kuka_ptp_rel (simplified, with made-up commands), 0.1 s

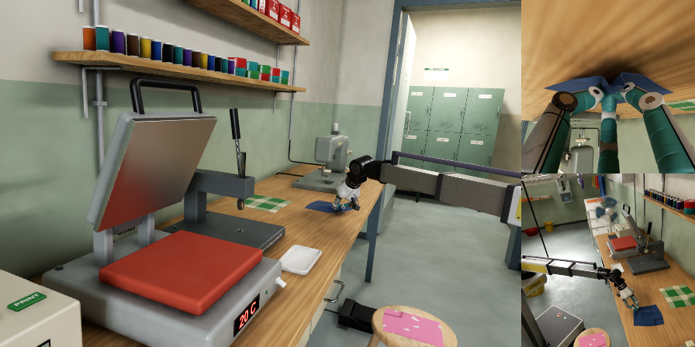R joints 78 157 184 -14 -55 -37, 201 -912 29, -7 -60 -79, 82 -49 30, 0, tips 0 -6 147, 7 6 147, -3 3 146. Torso joints 545. Camera 1003 279 435, -35 -92 -20, -94 34 5

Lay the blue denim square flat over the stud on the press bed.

PTP_REL {A1 -0.66, A2 -0.7, A3 -0.8, A4 -1.30, A5 -0.40, A6 2.59}
GRIP(43.8)
